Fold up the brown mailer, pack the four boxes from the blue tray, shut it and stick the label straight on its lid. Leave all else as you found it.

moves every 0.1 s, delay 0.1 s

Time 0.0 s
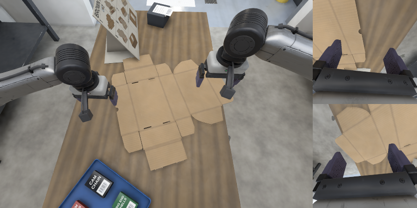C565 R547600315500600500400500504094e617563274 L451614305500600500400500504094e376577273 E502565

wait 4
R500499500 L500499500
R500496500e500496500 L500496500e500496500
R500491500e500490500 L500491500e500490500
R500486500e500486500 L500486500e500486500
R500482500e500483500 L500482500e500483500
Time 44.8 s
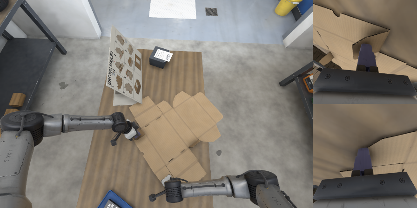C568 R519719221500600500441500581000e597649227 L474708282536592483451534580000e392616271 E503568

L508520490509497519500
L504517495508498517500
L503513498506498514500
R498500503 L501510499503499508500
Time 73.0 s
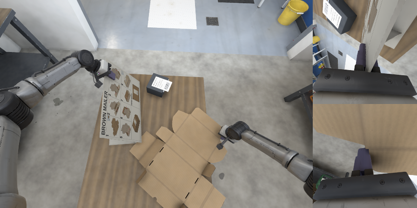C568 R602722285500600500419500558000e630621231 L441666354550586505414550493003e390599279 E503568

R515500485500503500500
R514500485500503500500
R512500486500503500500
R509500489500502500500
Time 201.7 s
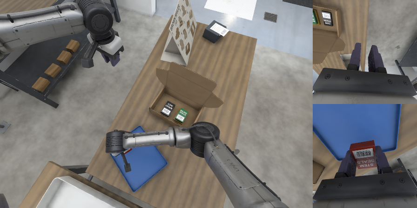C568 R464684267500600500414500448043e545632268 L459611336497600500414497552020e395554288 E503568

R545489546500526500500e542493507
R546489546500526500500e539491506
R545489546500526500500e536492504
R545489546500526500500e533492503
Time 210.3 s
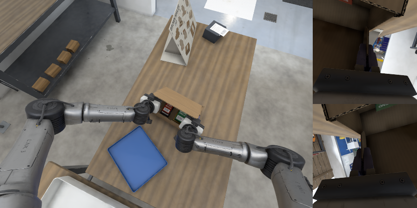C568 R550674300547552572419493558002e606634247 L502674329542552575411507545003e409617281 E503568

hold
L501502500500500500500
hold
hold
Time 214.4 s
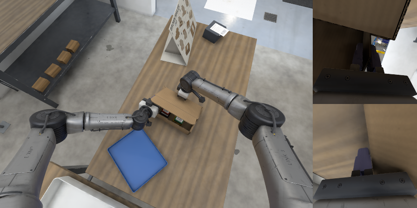C568 R540694339500600500448500414000e584614279 L501677328544542579411508546018e408623275 E503568

hold
L499499498
L495495490501501500500
L488490480501501501480
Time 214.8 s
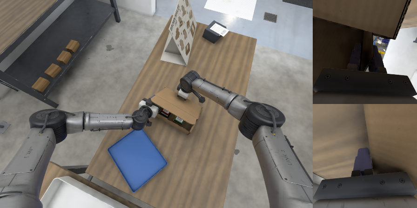C568 R540694339500600500448500415000e584614279 L501676328545542579411508546021e408623275 E503568

L479483467501502503500
L475475459501503504500e466485491
L484468460497503505500e475478500
L498461467492502507500e491474512
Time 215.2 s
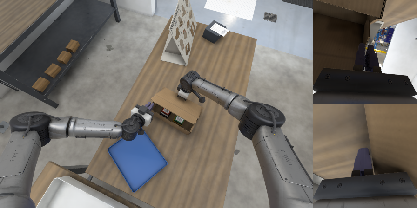C568 R540694339500600500448500414000e584614279 L492668313545544578413504549002e397620272 E503568

L515455475486501510500e510470527
L526454480482501512500e528467537
L538462482481502513500e546471539
L544476483482502513500e557478534
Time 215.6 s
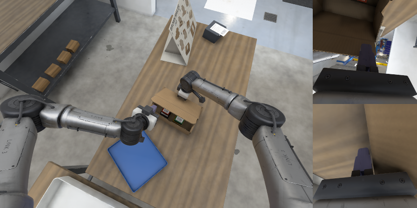C568 R540694338500600500448500414000e584614279 L499649303539565565414502550000e399607281 E503568

R500501499 L543491488485501511500e555489524
L535503495489501507500e543496514
L521508500494501504500e525501506
L509508502e510501502
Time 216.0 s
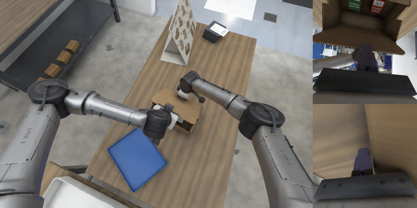C568 R540694338500600500448500414000e584614279 L516647299530581550414500552000e420602292 E503568

L502506503e503503499
L502505503e501503499
hold
hold
L502509503
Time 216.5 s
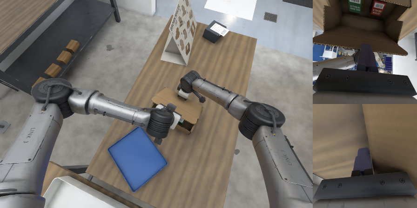C568 R540694339500600499448499414000e584614279 L516647299530582549415500552000e423602293 E503568

L501514502
L500518500
L499520498
L499523498
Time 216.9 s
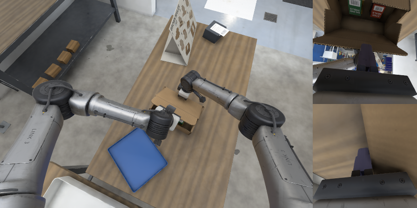C568 R541694339500600500448500414000e584614279 L516650298530582549415500552000e422604292 E503568

L500526499
L501528502e500513494
L503528504e502512494
L505527507e504511495
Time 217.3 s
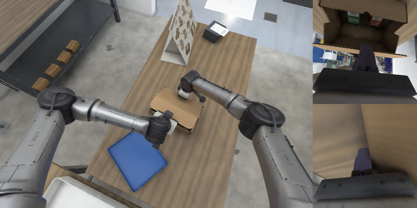C568 R541694339500600500448500414000e584614279 L514659295529582549415500552000e422609289 E503568

L506526509
L507521511
L507515511
L506511511
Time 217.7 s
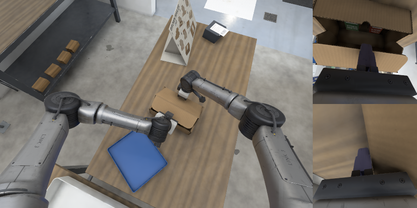C568 R540694339500600499448499414000e584614279 L516670299530582549415500552000e424614287 E503568

R499503499 L506510510
R499506499 L502513505
R499510499 L499518498
R499512498 L496521495e500509494
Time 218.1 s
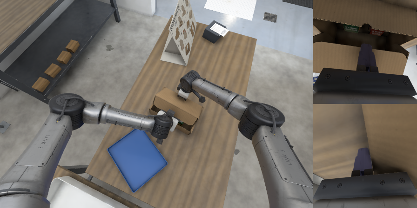C568 R540694339500600499448499414000e584614279 L518674302530582549415500552000e426616286 E503568

R499512498 L497521496e501509495
R500511499 L498520498e501509494
R500510499 L498518497e501509494
R500510499 L497506495
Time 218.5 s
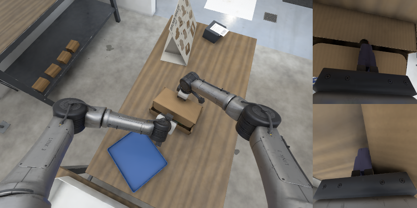C568 R540697339499600499448499414000e582615278 L517683300530582549415500552000e426620284 E503568

R500512499 L495494492
R500512499 L491484487
R500512499 L488479482
R501511499 L489482483
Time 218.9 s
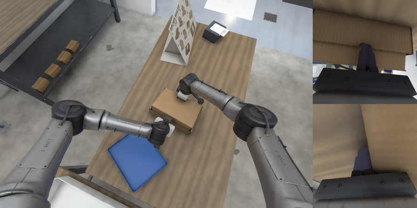C568 R540700339499600499448499414000e580617278 L515682297530582549415500552000e423620283 E503568

R501511498 L493488488
R501509498 L497494494
R501508498
hold
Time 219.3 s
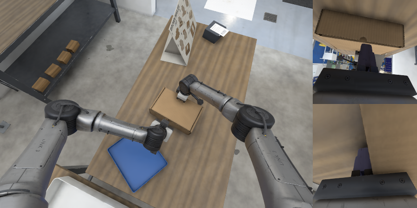C568 R540701339499600499448499414000e579618278 L512676291530582549415500552000e420619283 E503568

hold
L500500499
R501506499 L500499498
R501497498 L498492496499500500500e499493504
R501485499 L493484491498501502500
